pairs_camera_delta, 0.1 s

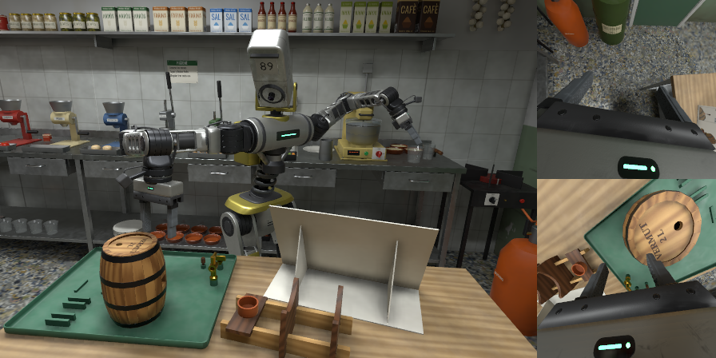R -263 121 817, -5 98 21, -91 -13 40, 67. L 602 -161 1373, 57 82 2, -35 27 -90, 110. Base. Camera 1403, 2 -96 -29

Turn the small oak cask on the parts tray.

R: position x=-45 y=-17 z=-2 rotation rx=+2.9 ry=+2.6 rz=+0.1 | L: position x=+0 y=+0 z=+0 | base forward=+0 left=+0 turn_left=+0.0
